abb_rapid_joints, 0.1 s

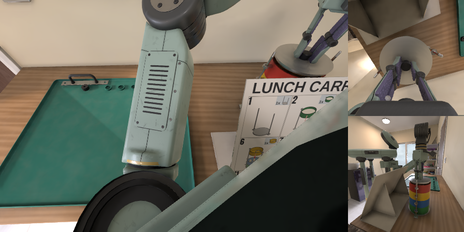R joints 35 120 74 75 63 111 -67, 326 -507 225, -1 0 -100, 79 61 -1, 22. Torso joints 618. Base. Head -33 55. Camera 217 -39 437, 48 -31 -82, -54 -84 0
MoveAbsJ [34.7,120.0,73.8,74.6,63.0,111.1,-66.8], vmax, fine, tool0;
g_MoveTo 22.3;
Set_torso [618.0];
Set_base [0.0,0.0,0.0];
Set_head [-33.0,54.9];

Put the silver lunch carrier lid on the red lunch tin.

MoveAbsJ [34.6,119.8,73.9,74.9,63.2,110.8,-66.7], vmax, fine, tool0;
g_MoveTo 15.8;
Set_base [-0.1,0.1,0.0];
